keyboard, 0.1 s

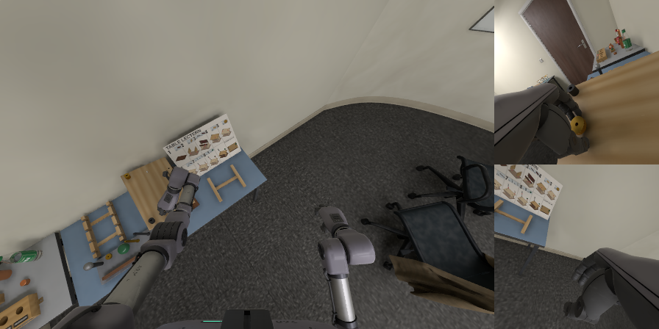R 305 720 54, 12 99 -6, -8 7 99, 40, tips 15 19 124, 23 74 125, 5 74 125, -11 40 66, -27 38 59. L -416 888 138, -20 97 -16, 45 24 86, 39, tips 15 -20 125, 23 -74 126, 5 -74 125, -11 -40 66, -27 -38 60. Base. Head 0 67. Camera 1074, 0 92 39, 100 0 0

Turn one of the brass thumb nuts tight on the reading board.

L> f1 e1 x5 thumb 0 -3 0 index 0 4 0 middle 0 2 0
